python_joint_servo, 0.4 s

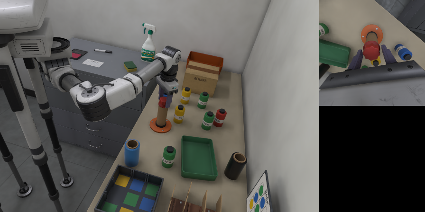R joints 74 96 -78 108 -80 99 -156, 680 -154 152, 0 -1 -100, -21 98 -1, 54. Torso joints 584. Base. Camera 366 -893 742, 29 73 -61, 95 -29 11
arm.servo_j([1.287, 1.684, -1.362, 1.890, -1.401, 1.736, -2.724])
arm.gripper.move(0.054)
torso.move(0.584)
base.move(0.000, 0.000, 0.000)

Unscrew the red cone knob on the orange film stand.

arm.servo_j([1.296, 1.737, -1.399, 1.891, -1.368, 1.686, -1.943])
